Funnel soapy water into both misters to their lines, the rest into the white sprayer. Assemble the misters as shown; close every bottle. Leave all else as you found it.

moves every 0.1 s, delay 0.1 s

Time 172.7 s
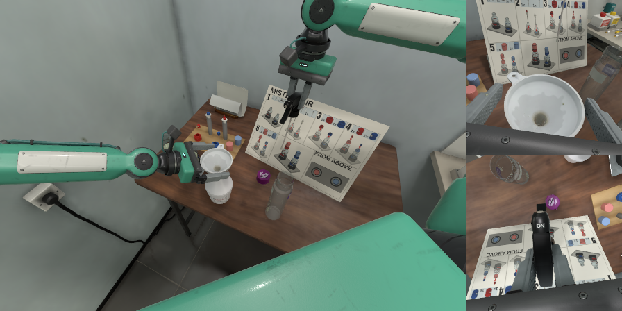C549 R542571361500600500415500553021e627525325 L492608344583539540543501410110e371546283 E482549

hold
L500499499500499500497
hold
L500499499501500500497
L499499499501500500497
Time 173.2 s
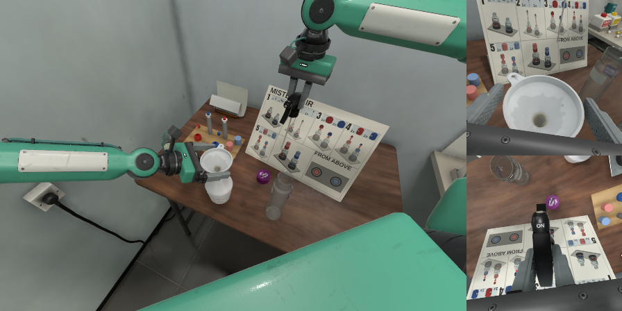C549 R542571361500600500415500553021e627525325 L492608344583539541544501410106e372545284 E482549

L498499499500500500497
L499499498500500500497
L500499498500500500497
L500499498500500500497
L499499499500500500497
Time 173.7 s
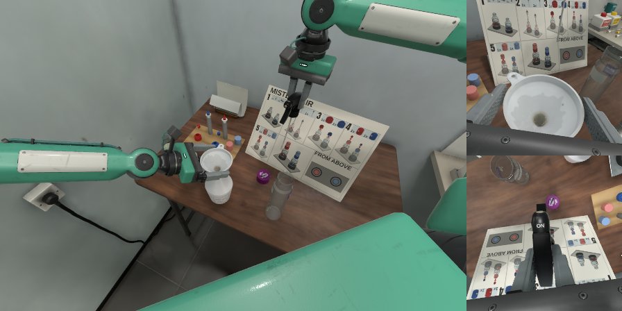C549 R542571361500600500415500553021e627525325 L492608343583539541544501410098e372545283 E482549

L499499499500500500497
L500499499500500500497
L500499499500500500497
hold
L499499499500500500497
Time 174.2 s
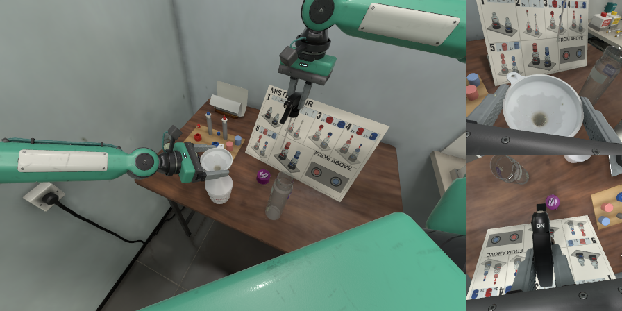C549 R542571361500600500415500553021e627525325 L492608344583539541544501410093e372545283 E482549

hold
hold
L500498499501500500497
L500494499501497500500
L499489499500494500500
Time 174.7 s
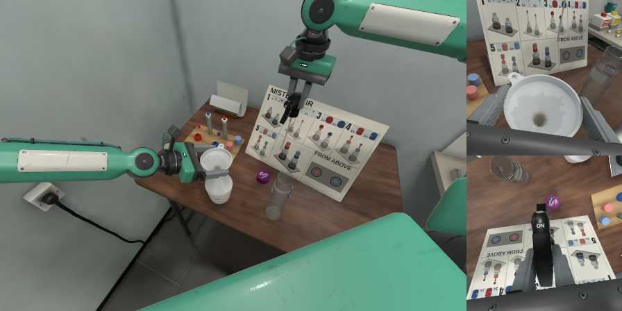C549 R542571361500600500415500553021e627525325 L492608344582539541544501410091e372545283 E482549

L499482499500497500500
L500478498500501500497
L496477497500504500500
L491478496500504500500
L479484492
